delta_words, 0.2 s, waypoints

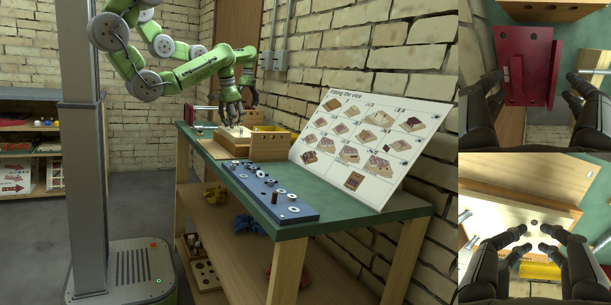R 30 205 1090, 21 97 14, -58 1 82, 20, tips 18 -19 147, 18 17 147, -18 13 146, -18 -12 146. L 104 175 1556, 0 100 0, -93 0 -36, 102, tips 18 59 147, 18 -59 147, -18 -59 147, -18 58 146. Base. Camera 1153, 2 29 96, 100 -8 0

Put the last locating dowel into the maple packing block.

R right 5 up 18 near 5 tipnear 1 tipleft 1 open 5t500499500i500503500m500507501r500492501 L right 0 close 1t500500500i500501499m500501499r500501500
